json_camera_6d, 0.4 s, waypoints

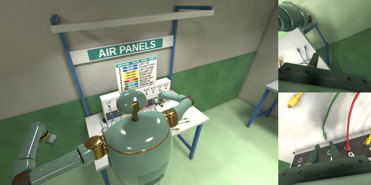R 206 136 1541, -11 53 84, -95 20 -26, 31. L -576 361 954, 11 70 70, -96 -10 25, 31. Base. Camera 1079, -4 -83 -55
{"right": {"position": [0.206, 0.136, 1.541], "rotation": [0.305, 0.821, -0.483, -0.946, 0.201, -0.256], "gripper": 0.031}, "left": {"position": [-0.576, 0.361, 0.954], "rotation": [-0.244, 0.702, -0.669, -0.964, -0.100, 0.247], "gripper": 0.031}, "base": [0.000, 0.000, 0.000]}

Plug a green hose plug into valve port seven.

{"right": {"position": [0.208, 0.163, 1.559], "rotation": [0.308, 0.887, -0.343, -0.935, 0.215, -0.283], "gripper": 0.031}, "left": {"position": [-0.576, 0.361, 0.954], "rotation": [-0.244, 0.703, -0.669, -0.964, -0.099, 0.247], "gripper": 0.031}, "base": [0.000, 0.000, 0.000]}
